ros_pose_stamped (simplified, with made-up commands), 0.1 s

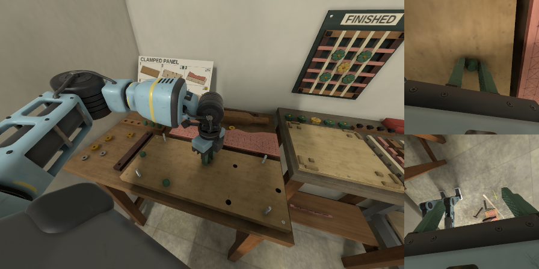R 379 -399 955, 0 1 -100, 1 -100 -1, 110. L 498 170 837, -1 0 -100, 98 -21 -1, 27. Base. Head 29 41. Camera 215 40 1227, 66 36 -66, 48 -88 0
right_pose: {position: {x: 0.3790, y: -0.3990, z: 0.9549}, orientation: {x: -1.000, y: -0.005, z: -0.001, w: 0.003}}
right_gripper: {position: 0.1100}
left_pose: {position: {x: 0.4983, y: 0.1698, z: 0.8367}, orientation: {x: -0.779, y: -0.628, z: 0.003, w: 0.003}}
left_gripper: {position: 0.0272}
base: {forward: 0.0000, left: 0.0000, turn_left: 0.000}
head: {pan: 0.498, tilt: 0.720}

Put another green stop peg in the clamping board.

right_pose: {position: {x: 0.3789, y: -0.3991, z: 0.9547}, orientation: {x: -1.000, y: -0.006, z: -0.001, w: 0.003}}
left_pose: {position: {x: 0.4983, y: 0.1698, z: 0.8367}, orientation: {x: -0.779, y: -0.627, z: 0.002, w: 0.002}}
left_gripper: {position: 0.0326}
base: {forward: 0.0000, left: 0.0001, turn_left: 0.000}
